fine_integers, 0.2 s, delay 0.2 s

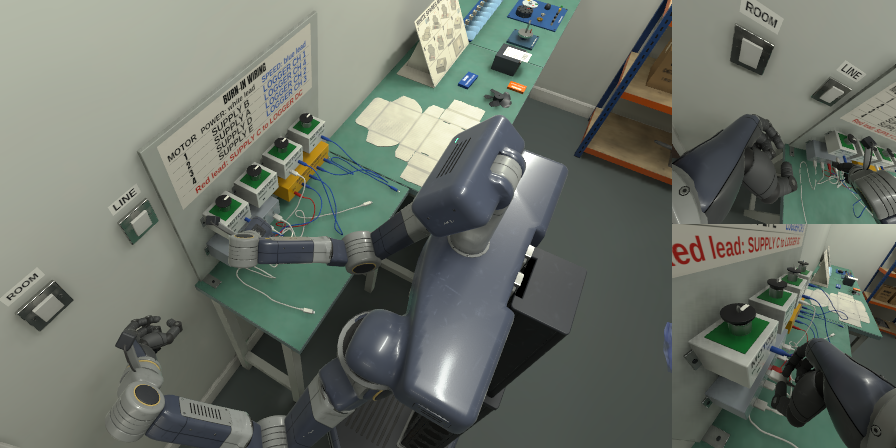R 570 -9 200, 44 0 -90, 3 -100 2, 2, tips 20 34 107, 18 57 108, 7 45 63, -10 44 55, -22 42 51. L 496 315 371, 8 -87 -48, -94 -23 26, 11, tips 17 -28 106, 17 -66 108, 7 -43 74, -10 -40 66, -21 -39 60. Base. Camera 30 464 1216, 28 -51 -81, -86 -51 2
57005,-897,19989,30495,478,7088,210,1990,3377,10679,1840,5675,10819,678,4501,6264,-1001,4353,5547,-2198,4192,5051,49565,31471,37095,18164,-12134,8170,1104,1736,-2824,10623,1740,-6567,10762,667,-4289,7404,-993,-4026,6583,-2128,-3885,5970,0,0,0

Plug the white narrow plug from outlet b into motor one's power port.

57946,-970,19978,30594,1490,6189,0,2035,4057,10348,1903,5070,10504,680,4503,6256,-1012,4376,5512,-2159,4192,5055,49583,31481,37086,18165,-12134,8167,1110,1723,-2788,10622,1728,-6554,10762,664,-4292,7415,-999,-4022,6569,-2100,-3880,5978,5,2,0
